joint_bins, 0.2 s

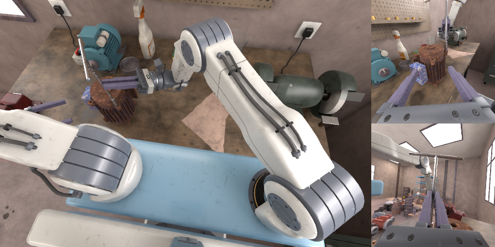R joints -38 75 82 104 104 24, 534 290 280, -48 81 33, 86 51 0, 7. L joints 85 73 83 44 96 18, 471 468 174, 63 -75 -22, -76 -64 0, 80. Torso joints 904. Camera 221 -10 726, 43 8 -90, 16 -99 -1

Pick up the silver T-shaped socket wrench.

128 128 128 129 129 128 129 128 128 128 128 128 128 255 128
